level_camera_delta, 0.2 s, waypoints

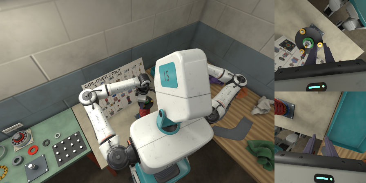R 335 828 676, 0 100 0, 70 0 71, 36. L 49 829 509, 0 100 0, -16 0 -99, 25. Base. Camera 1856, 2 80 61, 100 -2 0

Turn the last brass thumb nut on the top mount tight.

R500500500500500500500 L499501494500443500500 B500500500
